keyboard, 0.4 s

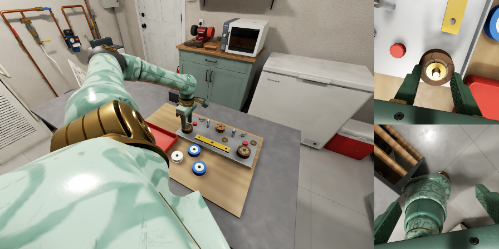R 368 412 -94, 0 100 0, 44 0 -90, 110. L -1 498 553, 1 100 -1, -51 -1 -86, 43. Base. Head 64 42. Camera 575, 0 68 74, 100 0 0

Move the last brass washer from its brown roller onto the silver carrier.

L> f8
